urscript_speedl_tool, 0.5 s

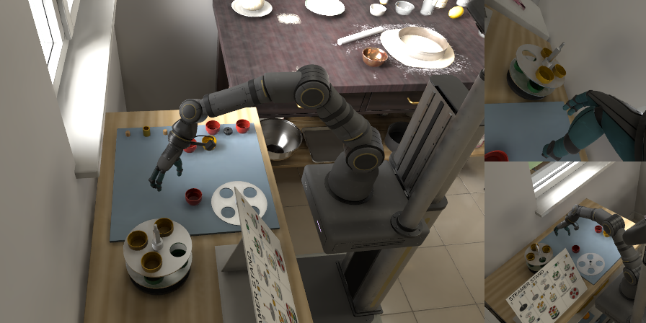R -136 945 822, -1 100 3, -68 1 -73, 64, tips 13 1 105, 18 78 105, 3 77 105. Base. Camera 1095, 5 72 69, 100 -8 0

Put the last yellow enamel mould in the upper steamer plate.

speedl(in_tool([-0.092, -0.214, 0.032, -0.01, 0.09, -0.23]), a=5)
rq_move(52)
set_thumb([0.000, 0.000, 0.000])
set_index([0.000, 0.000, 0.000])
set_middle([0.000, 0.000, 0.000])
set_base([0.000, 0.000, 0.000])
